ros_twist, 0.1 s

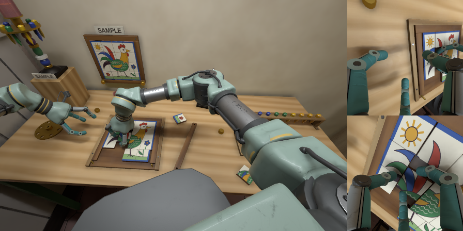R 535 67 27, 14 31 -94, -39 -86 -34, 49, tips 0 -27 144, 33 13 145, -33 13 145. L 638 199 68, 3 -55 -84, 4 -84 55, 77, tips 0 46 147, 40 -23 147, -41 -24 147. Base. Head -21 47. Camera 102 -27 571, 63 -25 -73, -36 -93 0

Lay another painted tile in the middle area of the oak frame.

right_twist: {linear: {x: -0.001, y: 0.000, z: 0.030}, angular: {x: 0.00, y: 0.00, z: 0.00}}
right_gripper: {position: 0.061}
right_thumb: {thumb_x: 0.000, thumb_y: -0.082, thumb_z: 0.010}
right_index: {index_x: 0.090, index_y: 0.049, index_z: 0.010}
right_middle: {middle_x: -0.091, middle_y: 0.048, middle_z: 0.010}
left_twist: {linear: {x: 0.000, y: 0.000, z: 0.000}, angular: {x: 0.00, y: 0.00, z: 0.00}}
left_gripper: {position: 0.077}
left_thumb: {thumb_x: 0.000, thumb_y: 0.000, thumb_z: 0.000}
left_index: {index_x: 0.000, index_y: 0.000, index_z: 0.000}
left_middle: {middle_x: 0.000, middle_y: 0.000, middle_z: 0.000}
cmd_vel: {linear: {x: 0.000, y: 0.000}, angular: {z: 0.00}}
head: {pan: 0.00, tilt: 0.00}
